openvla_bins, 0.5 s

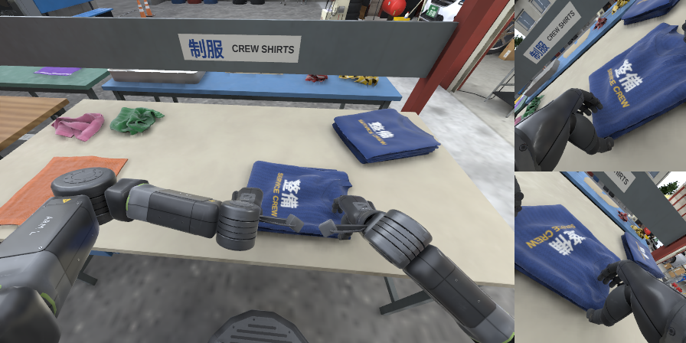R 224 138 547, 2 59 81, 8 -81 59, 60, tips 15 9 124, 21 84 125, 4 84 125, -13 84 122, -28 86 109. L -6 121 563, 2 59 81, -8 81 -59, 60, tips 15 -9 124, 21 -84 125, 4 -84 125, -12 -85 122, -27 -87 109. Base. Head 5 44. Camera 1354, -1 -68 -74

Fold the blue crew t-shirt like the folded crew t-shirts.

127 147 143 128 128 128 159 128 128 128 128 128 128 128 128 128 128 128 128 128 128 128 126 146 144 128 128 128 158 128 128 128 128 128 128 128 128 128 128 128 128 128 128 128 128 128 128 128 128
